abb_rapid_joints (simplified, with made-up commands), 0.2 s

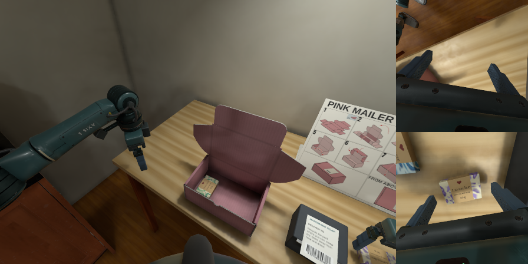R joints 47 100 -86 114 -98 53 40, 250 -483 43, -2 2 -100, 40 92 1, 108. L joints 61 34 -58 88 -115 102 -25, 513 193 142, 1 -1 -100, 94 35 0, 110. Torso joints 437. Base. Head 0 40. Camera 114 0 575, 76 0 -64, 0 -100 0
T_ROB_R: MoveAbsJ [47.5,100.2,-86.3,113.8,-98.3,53.1,39.7], v10, fine, tool0;
T_ROB_R: g_MoveTo 107.6;
T_ROB_L: MoveAbsJ [61.2,33.9,-58.1,87.8,-114.6,102.0,-24.8], v10, fine, tool0;
T_ROB_L: g_MoveTo 110.0;
Set_torso [437.1];
Set_base [0.0,0.0,0.0];
Set_head [0.1,40.2];

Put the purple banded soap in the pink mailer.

T_ROB_R: MoveAbsJ [45.7,97.3,-88.1,111.1,-100.2,49.9,41.0], v150, fine, tool0;
T_ROB_R: g_MoveTo 75.6;
Set_base [0.0,0.2,0.0];
Set_head [0.1,40.1];
